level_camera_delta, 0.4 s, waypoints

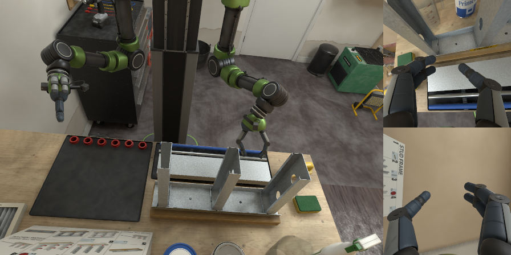R -312 469 447, 43 -27 -86, 16 -92 36, 65, tips 0 -42 146, 12 41 147, -12 41 147. L 308 707 486, 8 73 -67, -94 28 20, 43, tips 0 31 145, 12 -30 147, -12 -30 147. Base. Camera 1801, 8 76 64, 99 -10 0

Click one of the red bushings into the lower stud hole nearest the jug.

R499500501500500500501t500500500i500501500m500500500 L393499517476559459501t500500500i500500500m500500500
